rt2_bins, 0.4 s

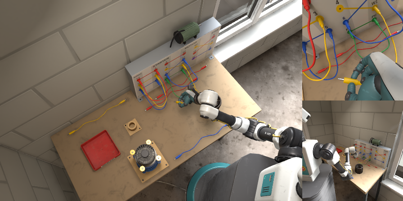R 509 -319 138, 54 50 -67, 25 -86 -45, 1, tips 18 34 107, 19 56 108, 7 45 63, -10 43 56, -22 42 51. Base. Camera 414 201 1418, 18 -35 -92, -94 -35 -5

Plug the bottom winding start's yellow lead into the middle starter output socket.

0 144 97 155 166 147 58 255 128 127 129 127 129 129 128 128 128 128 128 128 128 128 128 128 128 128
